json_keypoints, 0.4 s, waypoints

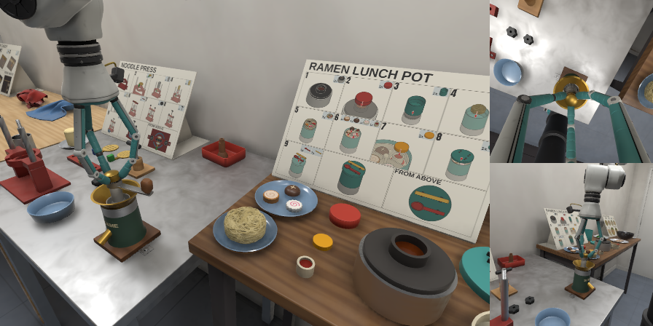R 317 44 166, 0 0 -100, -11 -99 0, 21, tips 0 -18 200, 14 8 200, -15 8 200. Camera 85 -437 441, 72 51 -47, 58 -81 0
{"arm": {"points": [317.0, 44.3, 285.7, 318.7, 64.8, 165.6, 314.4, 23.7, 165.7], "thumb": [0.0, -17.9, 199.6], "index": [14.2, 8.4, 200.1], "middle": [-14.9, 7.8, 200.1]}}

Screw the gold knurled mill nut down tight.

{"arm": {"points": [316.3, 44.0, 285.3, 323.7, 54.2, 165.3, 309.9, 34.5, 165.2], "thumb": [0.0, 1.7, 192.6], "index": [-10.8, -6.6, 188.1], "middle": [12.1, -6.2, 188.1]}}
